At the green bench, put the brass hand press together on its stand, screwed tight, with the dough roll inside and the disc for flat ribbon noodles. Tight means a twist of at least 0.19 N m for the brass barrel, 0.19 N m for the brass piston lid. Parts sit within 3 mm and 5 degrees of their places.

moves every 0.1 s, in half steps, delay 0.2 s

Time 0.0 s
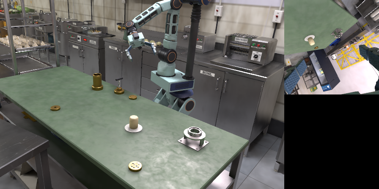C523 R506593607532548419594475523138e555519696

hold
B500501500
B499503500
B499507500
B498511500
B497514500
B496517500
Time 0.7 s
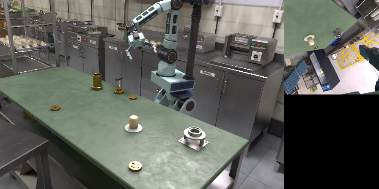C523 R507593606532548418594475523138e555519695

B496521500
B496524500
B495526500
B494529500
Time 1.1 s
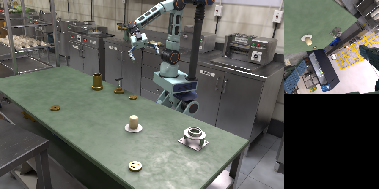C523 R512593600532548418594475523138e560519689

B494531500
B494533500
B493535501
B493536501
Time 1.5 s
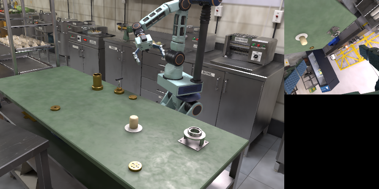C523 R519593590532548419594475523138e568519679

B492537500
B492538500
B492539500
B493539500
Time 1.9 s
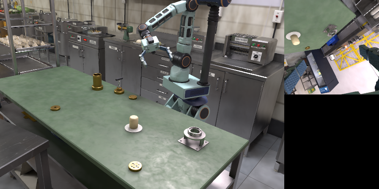C523 R529593577532548419594475523138e577519666

B493539500
B492539500
B492538500
B493537500
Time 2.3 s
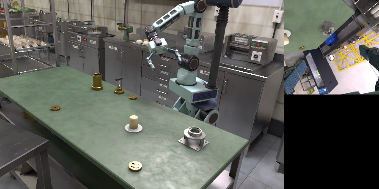C523 R539593563532548419594475523138e587519653

B493536500
B493534500
B494532500
B494530501
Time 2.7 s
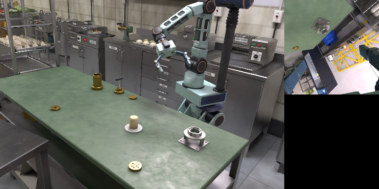C523 R549593550532548419594475523138e597519639

B495527501
B495525500
B496522500
B496518500
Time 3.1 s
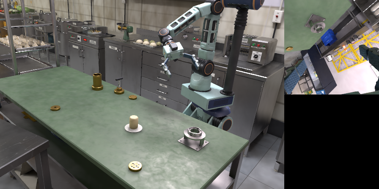C523 R557593539532548419594475523138e606519629

B497515500
B498512500
B498509500
B499506500
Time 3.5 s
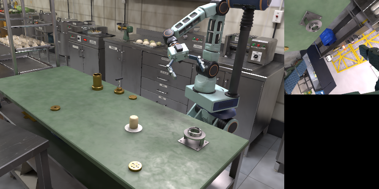C523 R563593533532548419594475523138e611519622

hold
hold
hold
hold
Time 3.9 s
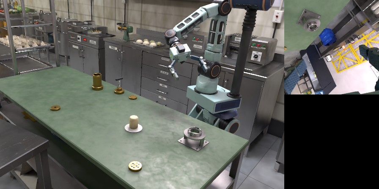C523 R564593530532548419594475523138e612519620

hold
hold
R497502498500498503500
R491508495503494510500
R482516491505490516500
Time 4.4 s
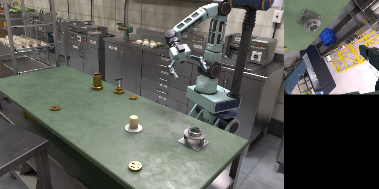C523 R564593530532548419594475523138e612519620

R470524487507484523500
R460532480510476530500
R450540474511470539500
R440546466512464547500
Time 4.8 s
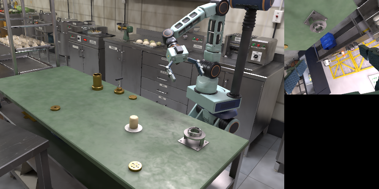C523 R559597528533556424594488532138e608519617

R432550460511460551500
R423556453512454557500
R417560444509448560500
R413560433510442563500e439530425
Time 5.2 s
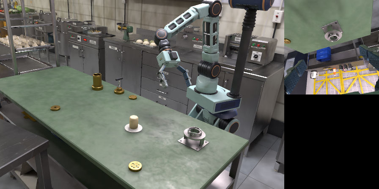C523 R546608520530573439580516558138e595520607

R409562422508438565500e443538416
R413560413508436565500
R416556405507436563500
R422552395505434562500
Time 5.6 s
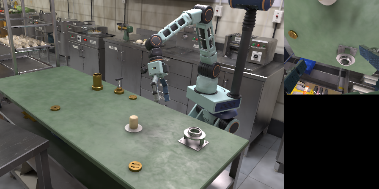C523 R529619507519586453540537584138e580527591

R430550391506434560500
R439546390505436559500
R450542391503440555500
R462536398503446548500
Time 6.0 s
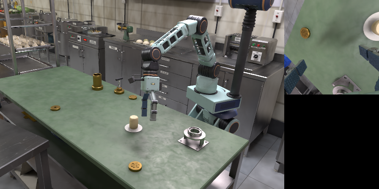C523 R511632482497593463470534589138e570540573

R472530408503452542500
R481526417501458538500
R486520429502464534500
R493514444500472526500
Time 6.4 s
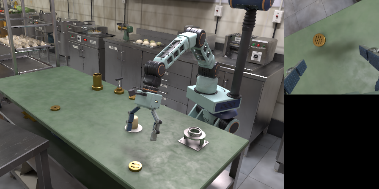C523 R504639463483591462433517572138e567553558

R495510461501480518500
R497506480500490510500
R499502492
hold
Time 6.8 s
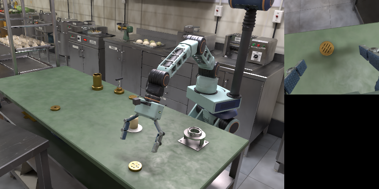C523 R502643450474587459416500554138e567561551

R500500500
hold
R500500500500500500460
R501506496500500500460
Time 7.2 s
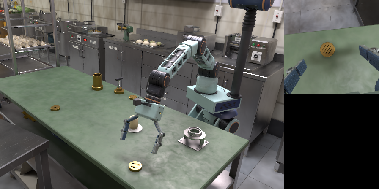C523 R502643449473587458416500554138e567562551

R501512488500500500460
R503522477500500500460
R502532468500500500460
R500538467500500500464
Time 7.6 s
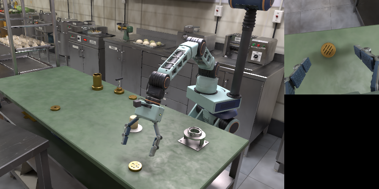C523 R503645448473587458416500554112e567563550

R494538472499500502474
R492528481
R493520490
R496508495
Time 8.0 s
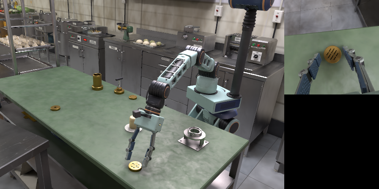C523 R502653441473587458416500554065e566573545

R498504499
hold
hold
R500498500500500500479
hold
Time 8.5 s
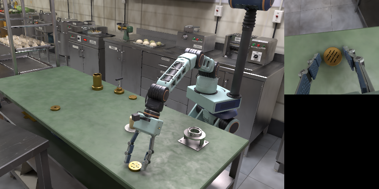C523 R502654440473587458416500554065e565576544

R500500500
hold
hold
hold
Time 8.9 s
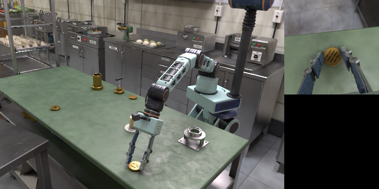C523 R502654440473586458416500554051e565576544

R500500500
R500490500500500500490
R502478501
R515456509500498500500
R531440522500494500500
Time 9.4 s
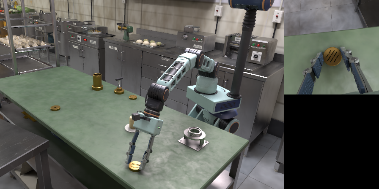C523 R502653440473587458416500554050e565576544

R552440537500492500500
R567452551501492498500
R577462557501492498500
R580468557501492498500
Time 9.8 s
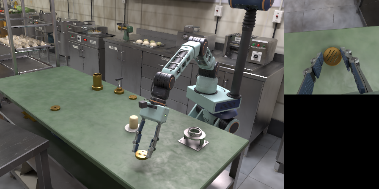C523 R510642447475586456413500550050e569563549

R583474559503490500500
R582478561503490500500
R580480559501492498500
R582484558501492498500
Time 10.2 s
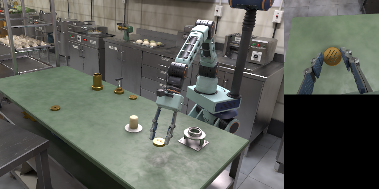C523 R525636458477586455411500545050e579543562

R585484557501492498500
R583486559501492498500
R582490561501490498500
R582492561503490500500
